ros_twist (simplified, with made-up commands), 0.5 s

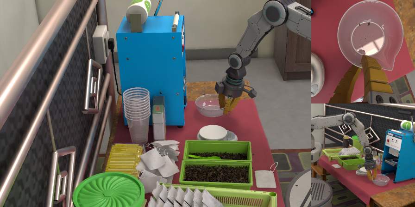R 590 -103 33, 24 -5 -97, 31 -94 12, 4. Camera -157 1509 1024, 49 -73 -47, -85 -53 -5

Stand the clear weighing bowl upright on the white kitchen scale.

twist: {linear: {x: -0.029, y: 0.055, z: 0.100}, angular: {x: 0.00, y: 0.00, z: 0.10}}
gripper: {position: 0.000}
